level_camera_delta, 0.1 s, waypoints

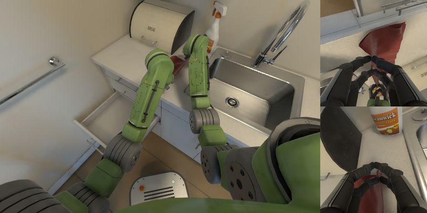R 175 477 684, 10 66 75, 76 43 -48, 0, tips 19 -2 147, 18 7 149, -18 20 144, -18 6 142. L 26 483 471, 11 83 55, -66 -35 67, 0, tips 18 2 147, 18 -13 148, -18 -4 148, -18 5 148. Camera 1463, 0 84 54, 100 0 0

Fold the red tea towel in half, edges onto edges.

R520514496503501508501t500534475i500450458m500461478r500533472 L510512488503504506501t500483490i500527486m500527484r500473484
